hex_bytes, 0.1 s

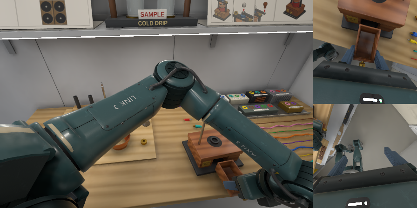R 394 178 -43, 0 100 0, 82 0 -57, 110. L 240 445 224, -11 89 45, 98 1 21, 55. Base. Head 35 35. Camera 1258, 0 58 82, 100 0 0

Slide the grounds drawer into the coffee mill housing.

80080080080080080000080C80281880080080095C800800800800800
